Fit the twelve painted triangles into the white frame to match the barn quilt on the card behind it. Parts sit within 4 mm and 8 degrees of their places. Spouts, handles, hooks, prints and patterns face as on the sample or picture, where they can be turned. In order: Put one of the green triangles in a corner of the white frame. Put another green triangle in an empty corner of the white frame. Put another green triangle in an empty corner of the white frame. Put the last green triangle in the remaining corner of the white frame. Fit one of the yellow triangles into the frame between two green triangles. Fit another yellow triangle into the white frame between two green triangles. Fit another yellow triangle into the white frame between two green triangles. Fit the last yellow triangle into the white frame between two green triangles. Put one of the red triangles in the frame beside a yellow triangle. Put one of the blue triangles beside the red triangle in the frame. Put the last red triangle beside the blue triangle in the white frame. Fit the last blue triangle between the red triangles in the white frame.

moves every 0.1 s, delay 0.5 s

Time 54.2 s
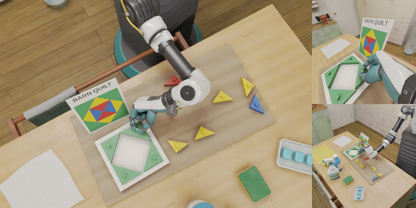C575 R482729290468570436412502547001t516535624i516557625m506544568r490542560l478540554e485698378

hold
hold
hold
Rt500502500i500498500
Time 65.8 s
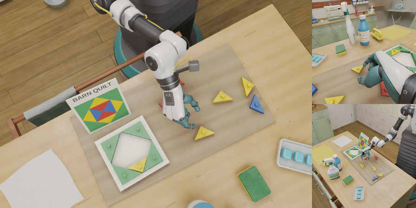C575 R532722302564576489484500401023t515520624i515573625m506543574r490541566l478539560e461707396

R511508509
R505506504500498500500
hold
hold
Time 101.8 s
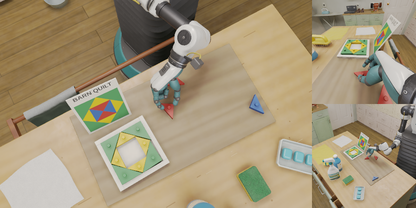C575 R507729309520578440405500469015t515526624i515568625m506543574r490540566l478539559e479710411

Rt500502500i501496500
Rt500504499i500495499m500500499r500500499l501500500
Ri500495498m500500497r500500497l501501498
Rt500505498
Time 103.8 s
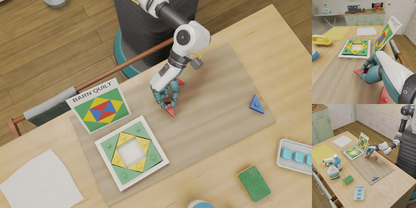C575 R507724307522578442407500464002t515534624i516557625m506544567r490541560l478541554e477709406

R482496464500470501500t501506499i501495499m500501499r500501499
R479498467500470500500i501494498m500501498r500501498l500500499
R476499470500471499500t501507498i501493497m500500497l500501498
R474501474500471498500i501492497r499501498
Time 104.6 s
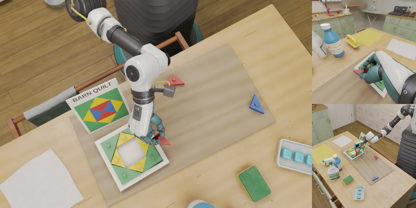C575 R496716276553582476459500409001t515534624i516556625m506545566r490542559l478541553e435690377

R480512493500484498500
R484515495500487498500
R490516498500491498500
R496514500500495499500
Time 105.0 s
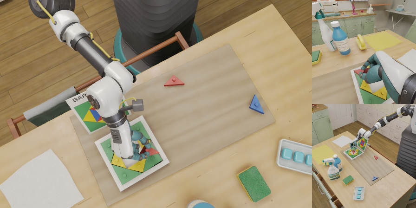C575 R488718270560580494489501401001t516535624i516557625m506545563r490543557l478542552e423675369

R500509502t500506498i501494498r500501499
Rt500503499i500496499m500500501r501500500
Ri500497499m500500502r500499501l501499501
Rm500499503r500499503l501499502
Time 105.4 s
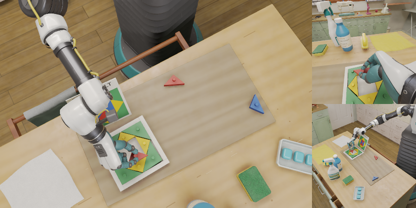C575 R480723267563578506509500400001t516535624i516557625m506545563r490543557l478542551e425672365

Rm500499503r500499503l501499503
hold
R501499502499502501500
R501499502499504501500
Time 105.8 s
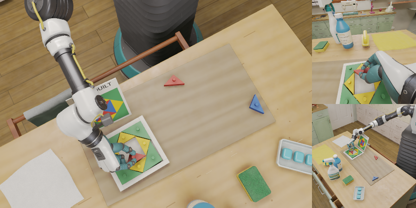C575 R479727267563577508512500401002t515534624i516557625m506545563r490543557l478542551e426673365

R501500502
R501500502
R501501501
R501502501
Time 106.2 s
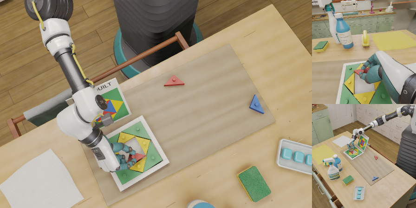C575 R479727267563577508512500401001t515534624i516557625m507544567r490542560l479541554e426673365

R501503501
R501503502
R501503502
R501503501
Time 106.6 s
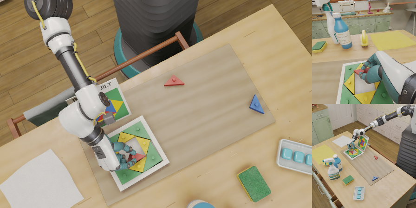C575 R479727267562578505508500400001t515534624i516557625m507544567r490542560l479541554e426674366

R502503501
R502503501
R502501501
R502500500
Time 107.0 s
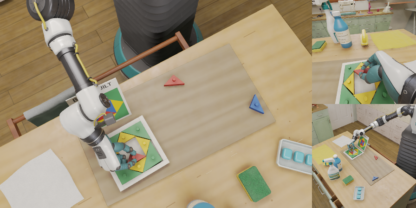C575 R479729267563578505508500400001t515534624i516557625m507544567r490542560l479541554e427675366

hold
hold
R501499502
hold
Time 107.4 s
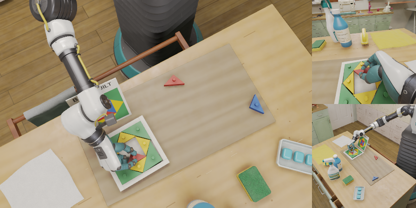C575 R480731267563578505508500400001t515534624i516557625m507544567r490542560l479541554e429676366

hold
Rt500504499i501495498m500500501
Rt500505499i501494498
Rt500503499i500497499m500501500
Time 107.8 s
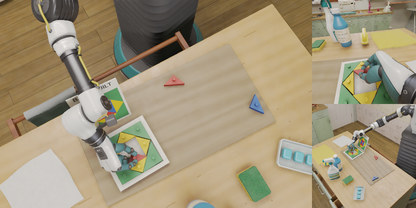C575 R480731267563578505508500400001t516534624i516557625m507544567r490542560l479541554e429677366

Rt500501500i500500501m500500499
Rt500498500i500502500
Rt500495500i500504500
hold
Rt500498500i499503500
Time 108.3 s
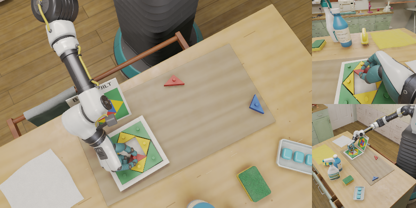C575 R480731267563578505508500400001t516535624i516557625m507544567r490542560l479541554e429677366

Ri499503500
hold
R501497501
R501495501i499503500m500500501
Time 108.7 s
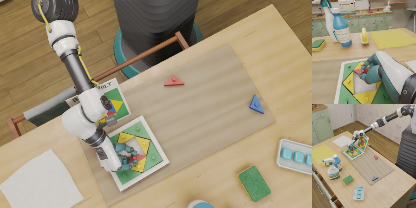C575 R480732267562578505508500400006t516531624i516560625m507544566r490542560l479541554e429677366

R502488502t500499500i500501500m500499503r500500502l500500502
R504480503m500500505r500498503
R512476506m500500505r500498503l500500503
R524478511500499500500m499501504r500499503
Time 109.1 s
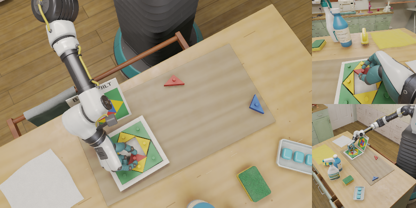C575 R480732267562578505508500400007t516531624i515562625m507544566r490542560l479541554e429677366

R538484518500498500500
R551491523500497500500m500500502r500500502l500499501
R561496527500496500500r500500502
R565498528500496500500m500500501l500499501
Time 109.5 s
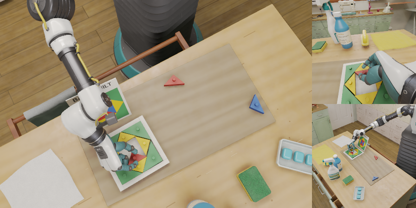C575 R482726267562578505508499400009t515530624i515564625m507543571r490540563l478540556e426674366

R566498529500496500500
R566499529500496500500l501500501
R565498529500495499500
R566498529500495499500
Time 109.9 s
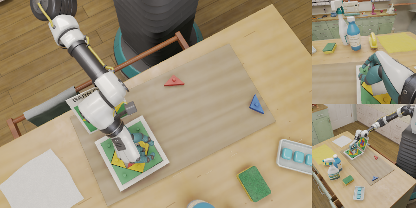C575 R500722276562578507512500401009t516530624i515564625m506543574r490540565l478540558e431681370

R565498528500496500500
R566499529500496500500
R565499529500496500500
R565499529500496500500
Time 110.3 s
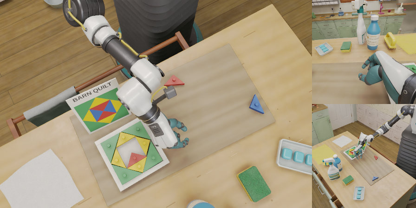C575 R526722287562578511518500402009t516530624i515564625m506543574r490540566l479539559e450695375

R563499528500496500500
R557501526500496500500
R547504522500497500500
R535507517500498500500
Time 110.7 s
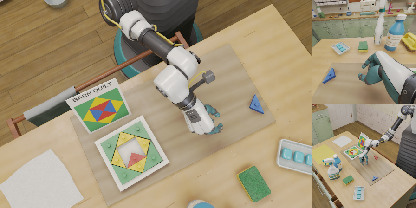C575 R551722298561578514523500403009t516530624i515564625m506543574r490540566l479539559e475702383

R521508511
R509507506
R502504502
hold
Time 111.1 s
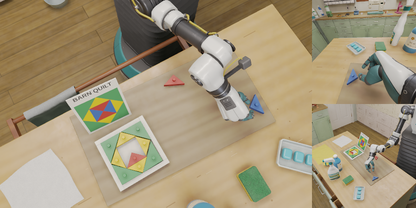C575 R574723308560578518528500404009t516530624i515564625m506543574r490540566l479539559e495701390

hold
hold
R501503502
R500508502
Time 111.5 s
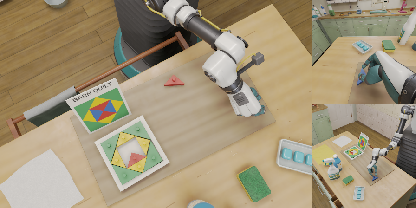C575 R580726310560578518529500404009t516530624i515564625m506543574r490540566l479539559e499700392

R500512502
R500512502
R500510502
R500507502
hold
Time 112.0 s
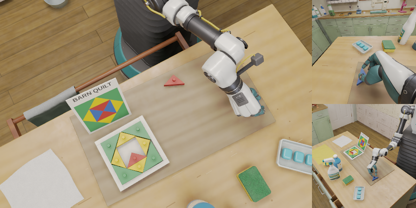C575 R580728310560578518529500404009t516530624i515564625m506543574r490540566l479539559e499700392

R500500501
hold
hold
hold
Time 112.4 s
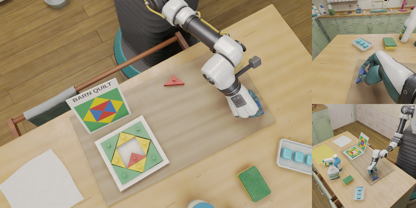C575 R580733311560578518529500404009t516530624i515564625m506543574r490540566l479539559e499700392

Rt499504500i500497500
hold
Ri500496500
Rt500504500i500496500
Rt500504500i500496500
Rt500504500i501496500
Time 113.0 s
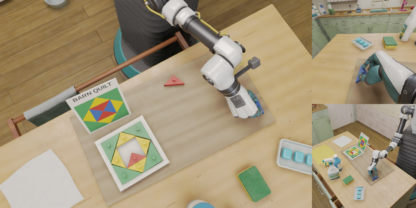C575 R580733310560578518529500404009t516530624i515564625m506543574r490540566l479539559e499700392

Rt500501500i500499500
Rt500505498i501495498m500500499r500501498l500500499
Rt501507497i501493497m500500497r500500497l500500497
Rt500507498i501493498
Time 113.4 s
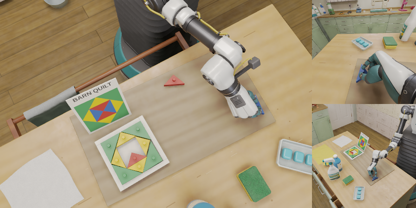C575 R580733310560578518529500404002t515534624i516559625m506543574r490540566l479539559e499700392

Rt500505499i500496499m500500497r500500497
Rt500504499m500500497r500500497l500500498
Rm500500497r500501498l500501498
hold
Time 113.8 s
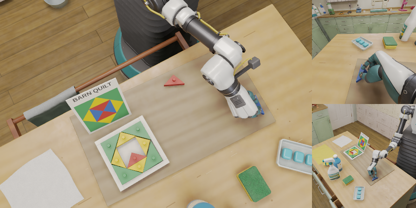C575 R580733310560578518529500404000t515535624i516558625m506544573r490540565l479540558e499700392

hold
hold
R500493502
R499487501
R497478500
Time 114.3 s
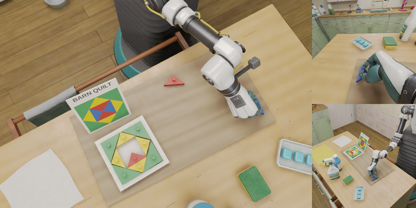C575 R580733310560578518529500404000t515535624i516558625m506544568r491541561l479541555e499700392

R493473498500499500500
R482471495
R470473490500498500500
R455481485500497500500
R444488480500497500500
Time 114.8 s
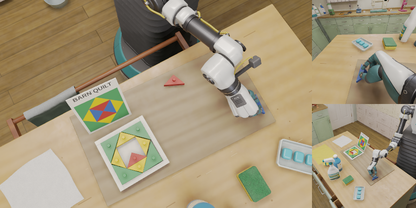C575 R579729310560578518529500404000t515535624i516558625m506544568r491541561l479541555e499700392

R437495478500497500500
R437497478500497500500
R437498478500496500500
R437498478500496500500
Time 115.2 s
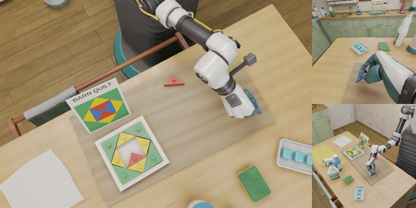C575 R569720306560578519531500405000t515535624i516558625m506544568r491541561l479541555e490701387

R436498477500496500500
R436498477500497500500
R435498477500497500500
R436499478501497500500
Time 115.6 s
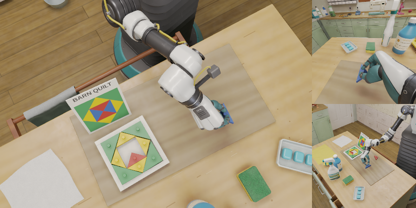C575 R544719297559578522535500406000t515535624i516558625m506544568r491541561l479541555e464699377

R436498478501497500500
R438499478500497500500
R441501479500497500500
R448506482500497500500
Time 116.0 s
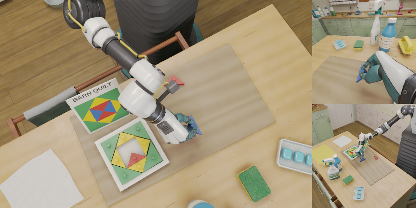C575 R518719288557578525540500408000t515535624i516558625m506544568r491541561l479541555e440686369

R462510487
R475514492500498500500t501506499i501495499m500500499r499501499
R488513497t501507498i501494498m500500498r499501498l500500499
R497510501t501505499i501496499
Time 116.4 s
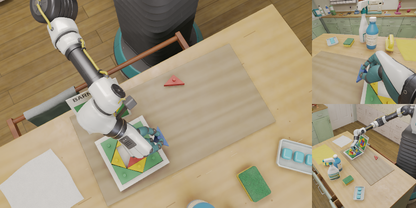C575 R493720279556578527543500410000t515535624i516558625m506544568r491541561l479541555e428672363

R500504502m500500499
Rt501504499m500500501r500500501l501500501
hold
hold
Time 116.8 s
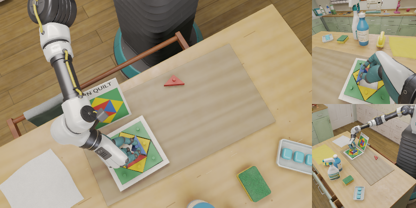C575 R481725274556577529546500411000t515536624i516558626m506544568r490541560l479541554e431670360

hold
hold
hold
R501498502
hold
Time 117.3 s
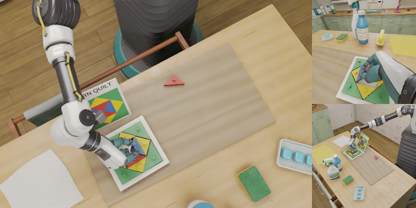C575 R481726274556578529546501411000t516536624i516558626m506544568r490541561l479541555e432671359

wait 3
R500500501
R500501501
R501501502500500499500
R501501502
R501502502
R500503502
R501503502
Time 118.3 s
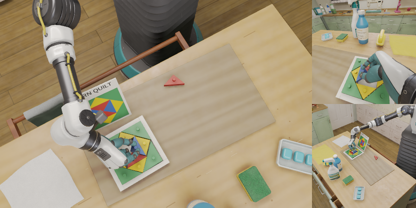C575 R481727274556578529546501411000t516536624i516558626m506544568r490541561l479541555e433671359

R501503502
R502502502500501500500
R502502502
R502502502
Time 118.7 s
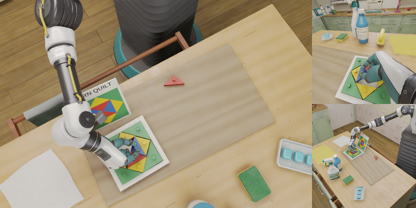C575 R481729274557577529546500411000t516536624i516558626m506544568r490541561l479541555e434672359

R502501502
hold
R502498502499501501500
R501498502
